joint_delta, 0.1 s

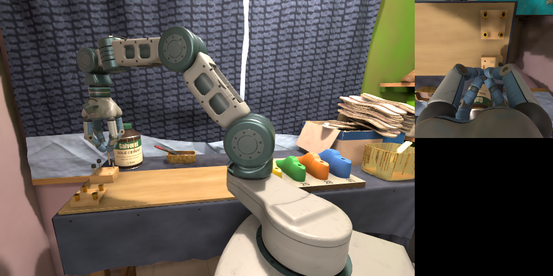R joints 34 -46 33 66 1 81 15, 650 4 137, 0 0 -100, 100 -7 0, 8, tips 0 -13 157, 14 0 157, 0 14 157, -13 0 157. Torso joints 446. Base. Camera 55 339 324, 51 -82 -25, -85 -53 1

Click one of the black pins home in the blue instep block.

R520498462510462530521492t500517490i474500484m499473483r523500486 B500500500
